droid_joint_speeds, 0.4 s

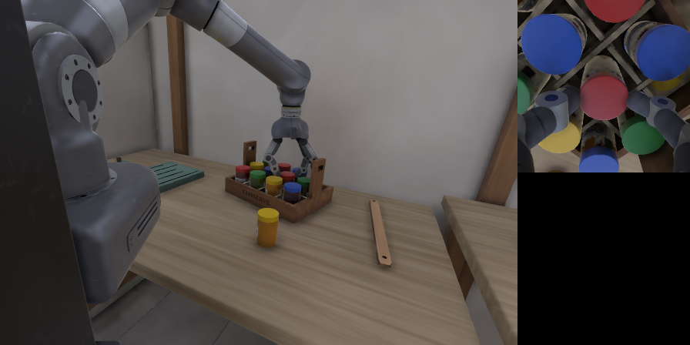R joints 1 56 -56 92 33 69 -1, 539 -379 102, 3 -4 -100, -1 -100 4, 43, tips 0 -34 175, 30 98 176, 0 32 178, -30 98 176. Torso joints 760. Base. Camera -227 -222 364, 94 -8 -33, -7 -100 5

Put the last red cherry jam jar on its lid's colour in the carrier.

[-0.01, -0.06, -0.02, 0.00, -0.06, 0.04, -0.01, 0.65, 0.000, -0.039, 0.006, 0.000, 0.007, -0.004, 0.000, 0.049, 0.011, 0.000, 0.006, -0.004, 0.000, 0.000, 0.000, 0.000]
